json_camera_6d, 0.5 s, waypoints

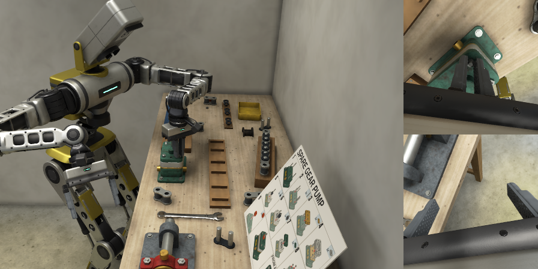R -293 202 1087, 29 95 -6, -85 23 -48, 110. L -83 67 1416, -2 88 47, -81 26 -52, 12. Base. Camera 826, 2 -88 -47
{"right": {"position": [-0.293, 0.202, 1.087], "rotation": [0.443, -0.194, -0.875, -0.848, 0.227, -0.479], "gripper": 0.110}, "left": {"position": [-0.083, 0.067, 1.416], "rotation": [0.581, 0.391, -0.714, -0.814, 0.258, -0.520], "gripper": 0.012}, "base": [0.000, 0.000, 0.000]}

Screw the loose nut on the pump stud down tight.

{"right": {"position": [-0.293, 0.202, 1.087], "rotation": [0.443, -0.194, -0.875, -0.848, 0.227, -0.479], "gripper": 0.110}, "left": {"position": [-0.083, 0.067, 1.417], "rotation": [-0.470, 0.410, -0.782, -0.883, -0.236, 0.407], "gripper": 0.000}, "base": [0.000, 0.000, 0.000]}
